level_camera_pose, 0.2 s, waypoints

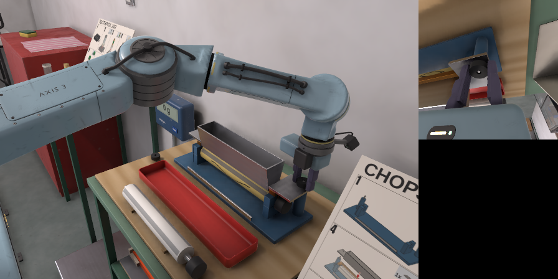R 215 417 555, 0 100 0, 55 0 -83, 27. Base. Camera 533, 0 49 87, 100 -1 0
R554604389500600500555500417027 B500500500

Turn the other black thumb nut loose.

R554604390500600500582500443000
